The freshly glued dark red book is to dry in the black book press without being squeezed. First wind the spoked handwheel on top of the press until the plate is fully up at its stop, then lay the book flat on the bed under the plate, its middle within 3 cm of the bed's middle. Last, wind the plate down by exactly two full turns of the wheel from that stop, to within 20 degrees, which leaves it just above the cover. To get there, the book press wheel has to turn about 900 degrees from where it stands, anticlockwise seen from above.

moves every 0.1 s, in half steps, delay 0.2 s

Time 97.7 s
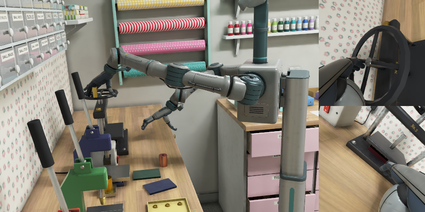C516 R489651660491600500401491488093t514463605i521631599m504633603r488632599l468624577e572591731 L425599644491594468582489444093t514536605i517375602m501369604r488368600l468376576e514566590

L560496551495504495500i504493493e504490499
R500500500 L567494529496500491500i505496497e500486484
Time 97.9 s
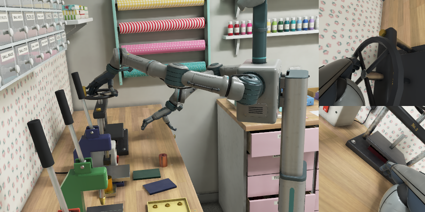C516 R488652661491600499401491488093t514463605i521631599m504633603r488632599l468624577e572591731 L428599652489594467581489442093t514536605i515366596m502367603r487368600l468376576e515566594

L568492508497498486500i506500500
L564490490498496484500i507502503
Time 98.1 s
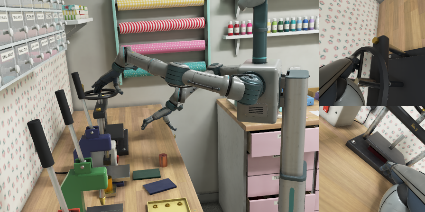C516 R488652661491600499401491488093t514463605i521631599m504633603r488632599l468624577e572591731 L435598655491593465581486443093t514537605i515363592m503367603r488368599l468376576e515565593

L553492481500494484500i507505505m502502501
R502498501 L537496476501494485500i506505506m503505503
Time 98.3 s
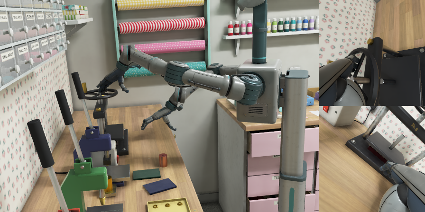C516 R488652661491600499401491488093t514463605i521631599m504633603r488632599l468624577e572591731 L441598654497593464581482445093t514537605i520363592m502364600r487367598l468376576e515563589

L524494480500496490500i500505505
L511484487m502506504r501507506
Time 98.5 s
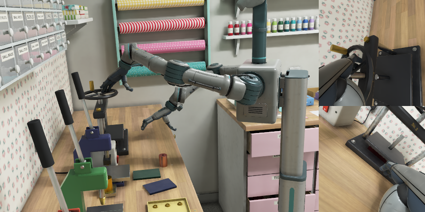C516 R488652661491600499401491488093t514463605i521631599m504633603r488632599l468624577e572591732 L445597652502594465581478446093t514536605i524366596m503364600r487362594l468376576e515562586

L509460494i497502501m501505503r501508507
L514426497r500509508e509476512
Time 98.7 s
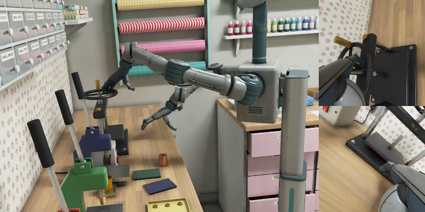C516 R488652661491600499401491488093t514463605i521631599m504633603r488632599l468624577e572591732 L447596651504593464581476447093t514537605i523369599m506366602r488363595l468376576e515561585

L531408492500500500500m498504502r500503503e512470499
L555420482500502502500m499499499r500499500
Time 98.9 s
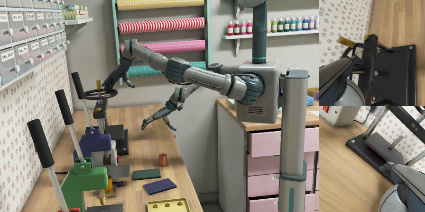C516 R488652661491600499401491488093t514463605i521631599m504633603r488632599l468624577e572591732 L447591650504593464581476447093t514536605i522369599m506369603r488368599l468376576e515560585

L573440470m499498499r500497498
R500500498 L585456460
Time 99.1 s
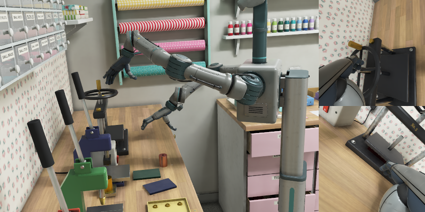C516 R488652661491600499401491488093t514463605i521631599m504633603r488632599l468624577e572591732 L453580649503593464581477446093t514536605i521369599m505371604r488370601l468376576e517555583

L592464456m499498499e520476425
L596464456e524478430
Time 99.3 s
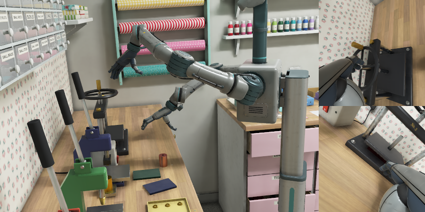C516 R488652661491600499401491488093t514463605i521631599m504633603r488632599l468624577e572591732 L462574645502593464581478446093t514537605i521369599m505369603r488368600l468376576e519551575

L587464462e527478442
L564474474499500496500
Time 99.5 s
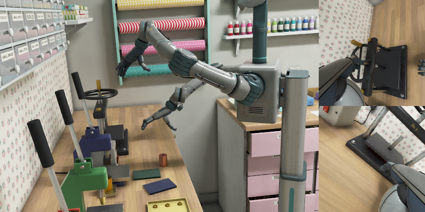C516 R488652660491600499401491488093t514463605i521631599m504633603r488632599l468624577e572591731 L470572641502593465581478446093t514537605i521369599m504368603r488368600l468376576e520550570

L537484485
L515494494
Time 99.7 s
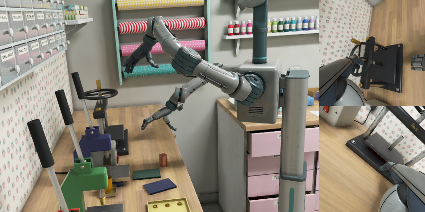C516 R489651660491600499401491488093t514463605i521631599m504633603r488632599l468624577e572591731 L480567636502593464581478446093t514537605i521369599m504368603r488367600l468376576e524547562

hold
hold
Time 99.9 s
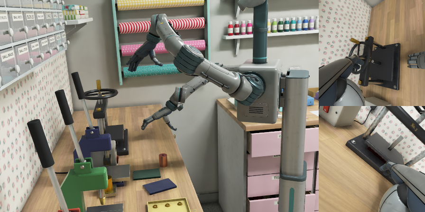C516 R488652661491600499401491488093t514463605i521631599m504633603r488632599l468624577e572591731 L482566635503593464581477446093t514536605i521369599m504368603r488367600l468376576e525546561

hold
hold
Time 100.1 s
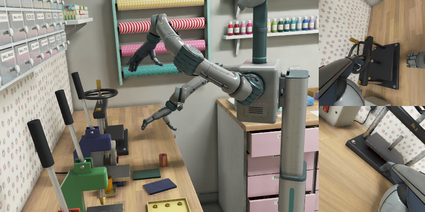C516 R488652661491600499401491488093t514463605i521631599m504633603r488632599l468624577e572591731 L482567636503593464581476446093t514536605i521369599m504368603r488367600l468376576e525546561

hold
hold
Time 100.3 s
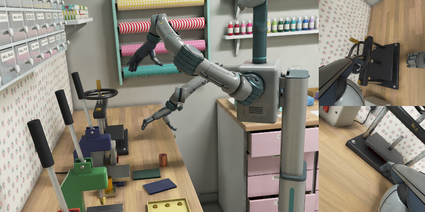C516 R488652661491600499401491488093t514463605i521631599m504633603r488632599l468624577e572591731 L482566636503593464581476446093t514536605i521369599m504368603r488367600l468376576e525546561

hold
hold
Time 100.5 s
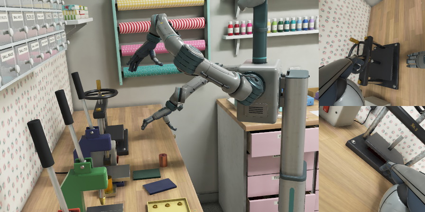C516 R488652661491600499401491488093t514463605i521631599m504633603r488632599l468624577e572591731 L482566635503593464581476446093t514536605i521369599m504368603r488367600l468376576e525546561

hold
hold
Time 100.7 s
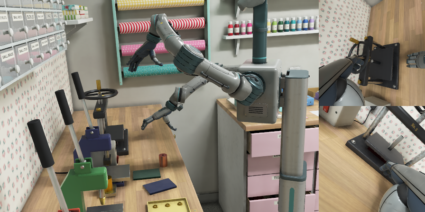C516 R488652661491600499401491488093t514463605i521631599m504633603r488632599l468624577e572591731 L482567636503593464581476446093t514536605i521369599m504368603r488367600l468376576e525546561

hold
hold
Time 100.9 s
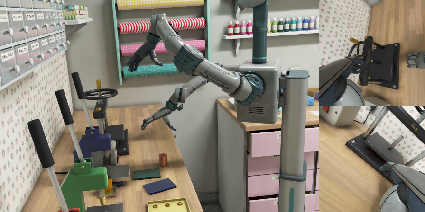C516 R488652661491600499401491488093t514463605i521631599m504633603r488632599l468624577e572591731 L482566636503593464581476446093t514536605i521369599m504368603r488367600l468376576e525546561

done
